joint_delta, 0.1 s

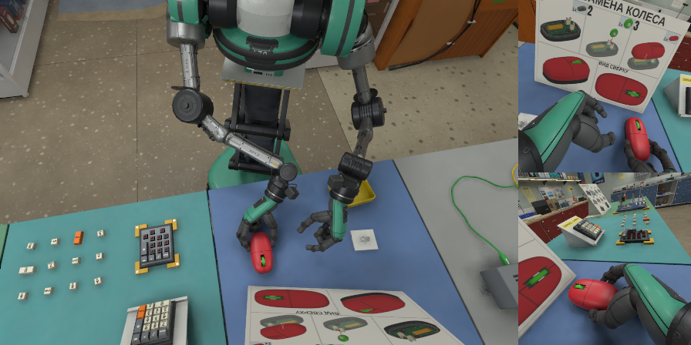R joints 59 -5 -82 66 -3 -93 159, 581 77 859, 69 24 -68, 32 -95 -1, 53, tips 21 13 124, 26 81 125, 7 81 125, -10 43 56, -22 42 51. L joints 22 30 -10 109 32 -71 74, 571 194 945, 28 -66 -69, -80 -56 21, 18, tips 15 -24 124, 15 -70 125, 6 -44 74, -9 -40 66, -21 -39 59. Torso joints 279. Base. Camera 794 80 1670, -48 -4 -88, -15 99 3

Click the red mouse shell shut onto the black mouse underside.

R495501500497495506515485t497530494i497485498m498484497r500499500l501499501 L503500500497501499499499t500500500i500500500m500500500r500500499l500500499 B500500500
